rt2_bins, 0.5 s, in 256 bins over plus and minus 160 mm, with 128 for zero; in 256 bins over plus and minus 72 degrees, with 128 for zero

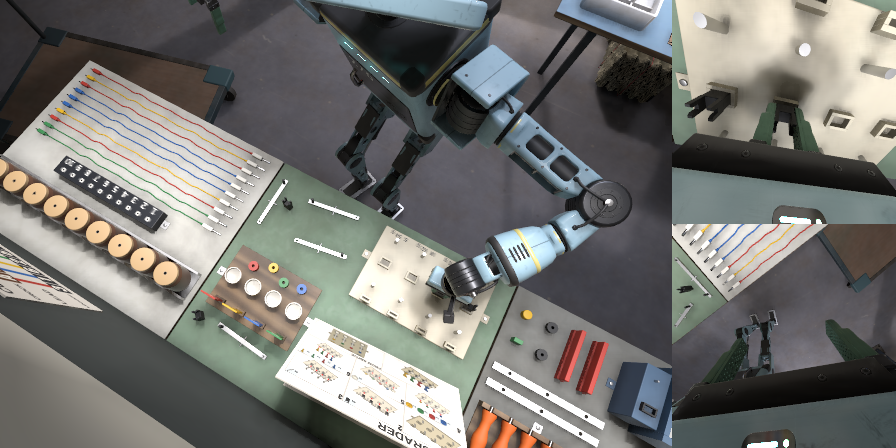R 362 -337 381, 0 0 -100, 0 -100 0, 110. L 314 518 39, 1 0 -100, 34 -94 0, 24. Base. Camera 626 446 1107, -20 -23 -95, -76 66 0

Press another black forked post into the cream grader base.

0 128 128 128 128 128 128 0 128 128 128 128 128 128 163 128 128 128
